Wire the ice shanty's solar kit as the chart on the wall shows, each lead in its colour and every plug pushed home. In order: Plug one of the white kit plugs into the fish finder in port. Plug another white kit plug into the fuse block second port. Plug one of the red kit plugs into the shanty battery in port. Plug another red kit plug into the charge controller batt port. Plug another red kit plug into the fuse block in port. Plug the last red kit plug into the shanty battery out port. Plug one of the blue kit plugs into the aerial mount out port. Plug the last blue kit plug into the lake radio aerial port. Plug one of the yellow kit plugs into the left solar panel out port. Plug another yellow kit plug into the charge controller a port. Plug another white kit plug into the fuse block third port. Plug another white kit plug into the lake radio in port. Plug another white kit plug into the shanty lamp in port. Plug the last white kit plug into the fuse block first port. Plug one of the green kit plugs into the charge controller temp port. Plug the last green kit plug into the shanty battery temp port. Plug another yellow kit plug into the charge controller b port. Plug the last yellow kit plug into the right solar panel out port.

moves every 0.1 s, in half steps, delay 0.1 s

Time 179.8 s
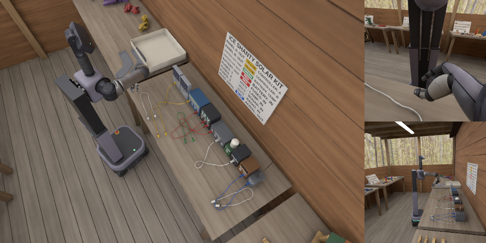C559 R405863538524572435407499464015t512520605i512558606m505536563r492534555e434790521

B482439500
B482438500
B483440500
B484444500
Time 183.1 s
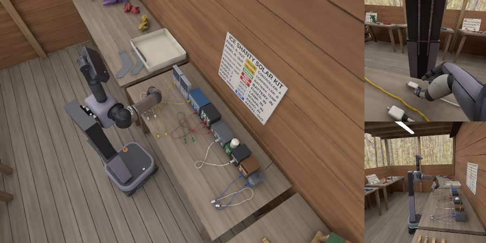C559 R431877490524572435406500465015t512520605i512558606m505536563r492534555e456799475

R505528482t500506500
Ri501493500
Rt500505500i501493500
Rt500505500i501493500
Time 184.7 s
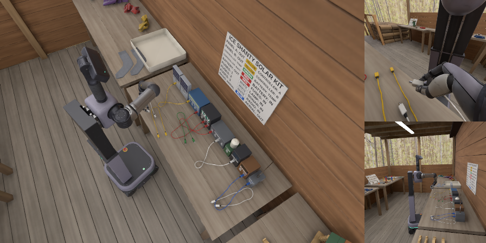C559 R434855491558572461443501418002t512528605i514548606m505537555r492534549e453781480

R509388525498394495500t505528487i505472485m500501498e443384517
R512390529497394494500r500501499
R514392533497394494500e447378490
R519392537498394492500r500501499e456376472
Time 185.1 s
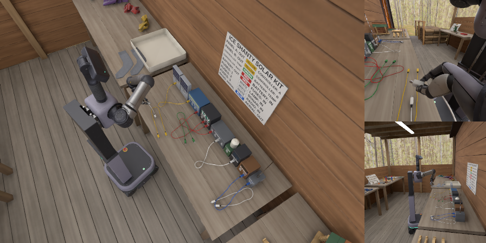C559 R436839496571570495492501400002t512528605i514548606m505538553r492535548e446767482

R521388541500394491500t505525489i505475487e468376453
R524386544502394492500t505522491i504478490r500501499e472370433
R528382549505394491500t504520492i503480491e486374411
R532378555506394489500t503514496i502486495
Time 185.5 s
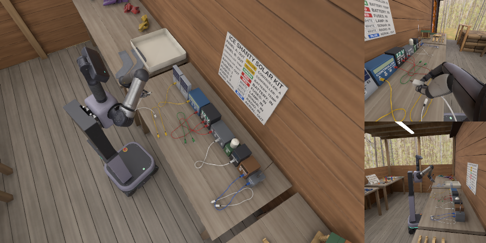C559 R440819506561567541555501417003t513528605i514548606m505538553r492536546e440742473

R535372562508394489500t502514495
R537368570512394490500t503515495i501484494e568434348
R540360578516396491500t503518493i504482492e587462333
R543352584521400491500t503521492i504478490
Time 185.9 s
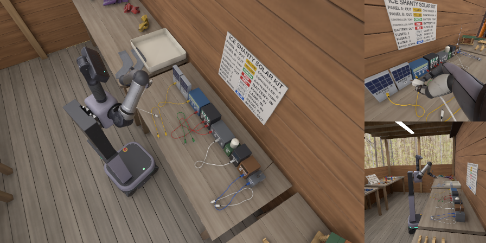C559 R445799518530562573592501461003t514528605i513549606m505538553r492537546e448729450

R547348591526406494500t502523490i505476488
R548346593531414494500t502526488i505474487
R550344593535422498500t503528487i506472485
R550346593539432503500
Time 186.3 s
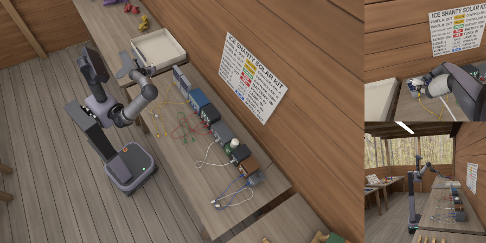C559 R450777531496551586600501504002t514528604i513548606m505538553r492537546e458730432

R549352587542444507500
R545362581542454511500t502528487
R538380568539464512500
R531396557534472513500
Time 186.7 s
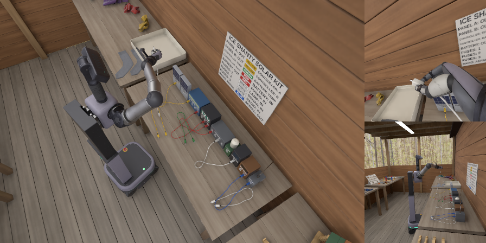C559 R456754545467532589594500535002t514528605i513548606m505538553r492537546e465736425

R523414546529480513500
R517426536526486514500
R513432530525490513500
R511434526523492512500
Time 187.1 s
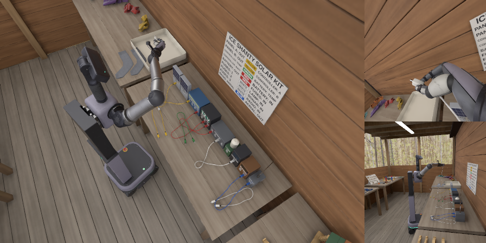C559 R460738552454513588589500546002t514528605i513548606m505538553r492537546e467739429

R508434523523494512500t502525489i505475487
R506434519522494514500t501522491i504477489
R503432515520496513500t501520492i504480491
R502434510519496510500t500513496i502486495
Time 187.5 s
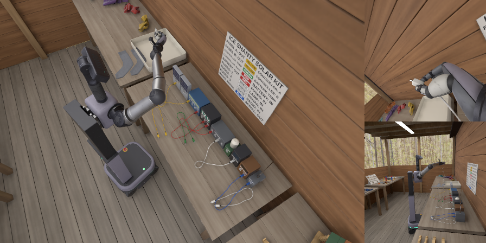C559 R462727556451499587587500549003t514528605i514548606m505538553r492537546e467741433

R499452506514498508500
hold
hold
R497494501
